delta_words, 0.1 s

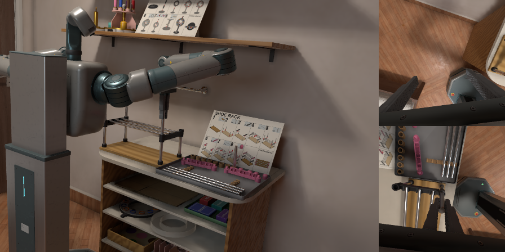R -101 335 1659, 0 100 0, -54 0 -84, 15. L -704 342 2000, 0 100 0, 99 0 -13, 128. Base. Camera 602, 2 22 98, 100 -8 0

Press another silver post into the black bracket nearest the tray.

R down 23 near 1 tipaway 0 close 15 L right 0 B500500500
